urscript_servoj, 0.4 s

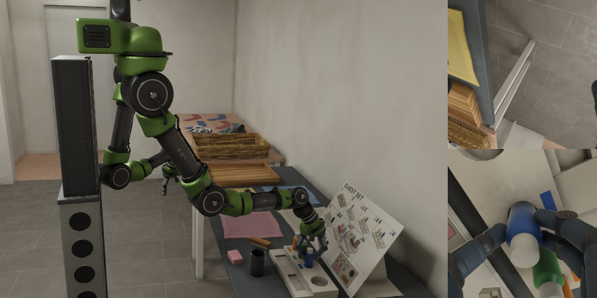R joints -10 23 63 -27 -55 -135, 659 -162 876, 0 0 -100, -90 43 0, 23, tips 0 -21 145, 12 19 146, -12 20 147. L joints 33 -23 126 -28 -108 -34, 281 427 949, 33 35 -88, -94 6 -33, 126, tips 0 75 145, 12 -74 147, -12 -74 147. Torso joints 748. Base. Camera -12 -1257 1632, 28 92 -28, 96 -28 3
servoj([-0.1718, 0.4033, 1.1006, -0.4736, -0.9542, -2.3612]) # right
rq_move(209) # right
set_thumb([0.000, -0.021, 0.145]) # right
set_index([0.012, 0.019, 0.146]) # right
set_middle([-0.012, 0.020, 0.147]) # right
servoj([0.5776, -0.4073, 2.1965, -0.4887, -1.8910, -0.5849]) # left
rq_move(0) # left
set_thumb([0.000, 0.075, 0.145]) # left
set_index([0.012, -0.074, 0.147]) # left
set_middle([-0.012, -0.074, 0.147]) # left
set_torso([0.748])
set_base([0.000, 0.000, 0.0000])

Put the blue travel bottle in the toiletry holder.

servoj([-0.1720, 0.4027, 1.0999, -0.4743, -0.9530, -2.3601]) # right
rq_move(198) # right
set_thumb([0.000, -0.023, 0.145]) # right
set_index([0.012, 0.022, 0.146]) # right
set_middle([-0.012, 0.023, 0.147]) # right
